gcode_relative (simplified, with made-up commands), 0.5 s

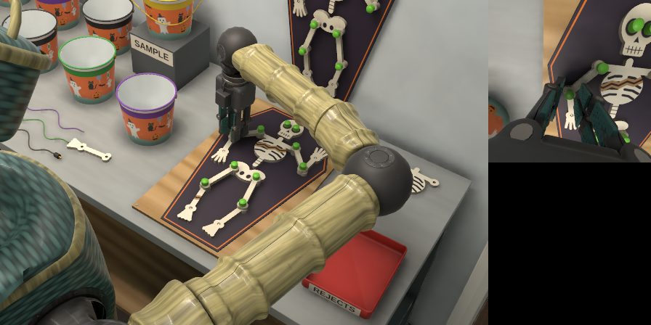R 728 194 45, 0 0 -100, -1 -100 0, 28. Camera -102 -589 1057, 53 47 -70, 70 -71 5

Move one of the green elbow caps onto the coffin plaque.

G91 G1 X-0.5 Y-0.3 Z0.0 A0.0 B0.0 C0.0 S0.0
